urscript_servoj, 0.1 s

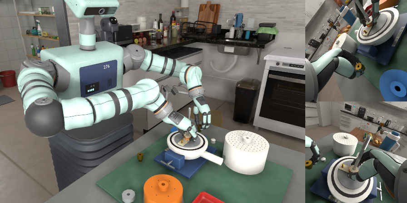R joints 86 43 -71 108 -154 76 -97, 529 25 95, 3 47 -88, 100 -7 0, 21, tips 13 20 104, 20 52 106, 6 55 105. L joints 56 58 -41 119 80 -93 72, 503 162 63, 0 0 -100, -94 34 0, 13, tips 13 -25 104, 20 -52 105, 6 -50 105. Torso joints 239. Base. Camera 848 -534 491, -59 70 -40, 76 65 0
servoj([1.4950, 0.7566, -1.2401, 1.8861, -2.6885, 1.3343, -1.6913]) # right
rq_move(189) # right
set_thumb([0.013, 0.020, 0.104]) # right
set_index([0.020, 0.052, 0.106]) # right
set_middle([0.006, 0.055, 0.105]) # right
servoj([0.9753, 1.0059, -0.7070, 2.0778, 1.3991, -1.6278, 1.2595]) # left
rq_move(212) # left
set_thumb([0.013, -0.025, 0.104]) # left
set_index([0.020, -0.052, 0.105]) # left
set_middle([0.006, -0.050, 0.105]) # left
set_torso([0.239])
set_base([0.000, 0.000, 0.0000])

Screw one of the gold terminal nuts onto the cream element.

servoj([1.5115, 0.7879, -1.2253, 1.9045, -2.6554, 1.3402, -1.7083]) # right
rq_move(159) # right
set_thumb([0.013, 0.015, 0.104]) # right
set_index([0.020, 0.059, 0.106]) # right
set_middle([0.006, 0.061, 0.105]) # right
servoj([1.0581, 1.0211, -0.6985, 2.0797, 1.4982, -1.6949, 1.3112]) # left
rq_move(253) # left
set_thumb([0.015, -0.037, 0.101]) # left
set_index([0.019, -0.044, 0.103]) # left
set_middle([0.005, -0.046, 0.103]) # left
set_base([0.000, 0.000, -0.0001])
